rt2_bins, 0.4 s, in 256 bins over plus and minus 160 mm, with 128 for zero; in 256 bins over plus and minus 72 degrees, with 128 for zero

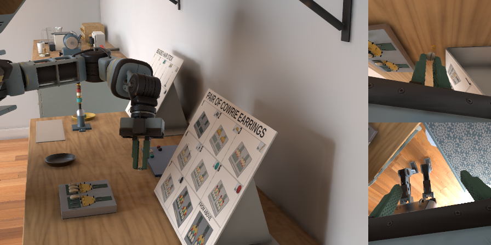R 289 -198 252, 0 0 -100, 0 -100 0, 110. L 538 190 68, 6 -45 -89, 99 12 0, 14. Base. Camera 982 -1059 530, -24 94 -26, 97 25 -2

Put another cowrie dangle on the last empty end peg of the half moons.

0 128 128 128 128 128 128 0 86 59 127 126 128 68 232 128 128 128
